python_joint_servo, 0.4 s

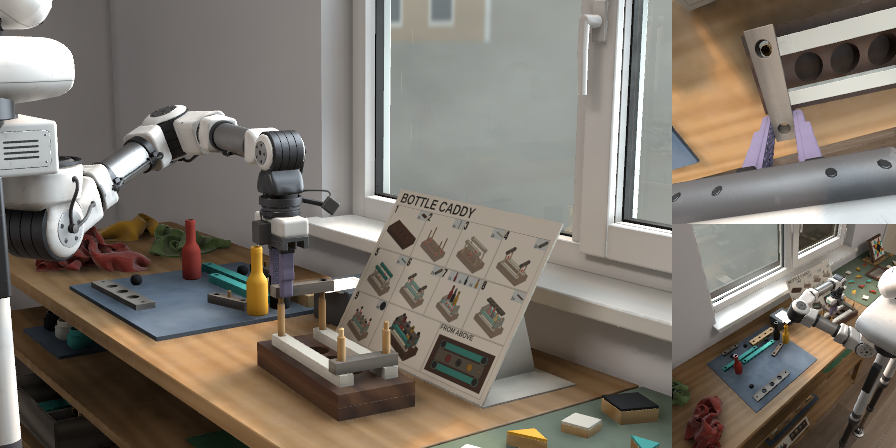R joints -33 109 80 124 69 87 -86, 563 -204 141, 0 0 -100, -10 -99 0, 22. Torso joints 587. Base. Camera -249 -1573 538, 55 82 -18, 83 -56 0
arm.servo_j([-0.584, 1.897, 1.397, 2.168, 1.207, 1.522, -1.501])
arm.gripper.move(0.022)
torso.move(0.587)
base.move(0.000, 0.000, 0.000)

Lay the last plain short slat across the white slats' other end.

arm.servo_j([-0.582, 1.878, 1.440, 2.188, 1.246, 1.493, -1.512])
arm.gripper.move(0.000)
